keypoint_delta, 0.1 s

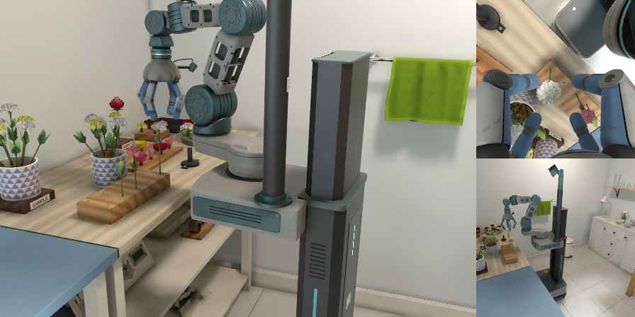R -227 337 1485, -2 100 -4, -39 -4 -92, 71, tips 0 -45 157, 45 0 157, 0 45 157, -45 0 157. Base. Camera 1385, 0 31 95, 100 -1 0

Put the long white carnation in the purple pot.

R473522513521499474528496494t500506498i489500497m500489497r511500497 B500500500
